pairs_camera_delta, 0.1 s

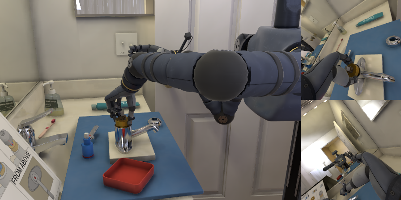R -30 -181 1095, -60 30 -74, -77 -46 44, 96, tips 15 -12 123, 21 106 124, 4 106 125, -13 107 122, -28 104 102. L -86 64 902, 2 95 31, 72 20 -66, 42, tips 17 -22 124, 24 -78 125, 6 -80 125, -10 -40 59, -21 -39 54. Base. Camera 453, -1 -95 -31

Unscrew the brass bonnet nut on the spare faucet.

R: position x=+0 y=+0 z=-1 rotation rx=+0.1 ry=+0.0 rz=+0.0 | L: position x=-3 y=+1 z=-3 rotation rx=-0.7 ry=-19.6 rz=-5.9 grip=-14 thumb thumb_x=-1 thumb_y=-14 thumb_z=-3 index index_x=-2 index_y=+10 index_z=-1 middle middle_x=+0 middle_y=+8 middle_z=-1 ring ring_x=+0 ring_y=-1 ring_z=-2 little little_x=+0 little_y=-1 little_z=-1 | base forward=+0 left=+0 turn_left=+0.0
